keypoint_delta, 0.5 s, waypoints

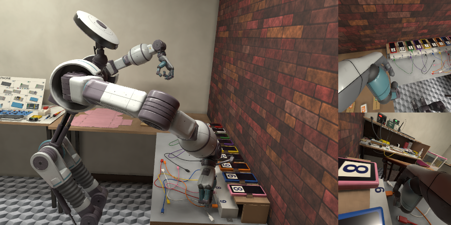R 213 684 947, 10 95 -28, -50 -19 -84, 0, tips 18 51 133, 28 64 136, 9 54 88. L -29 288 1849, -33 81 -49, -90 -42 -8, 9, tips 24 -37 133, 26 -80 135, 9 -54 93. Base. Camera 707, 2 28 96, 100 -6 0

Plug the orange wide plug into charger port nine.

R511499499501501503501501503t506503498i501495497m500501500 L501500499497499500505502501t500500500i499499500m500500500 B500500500
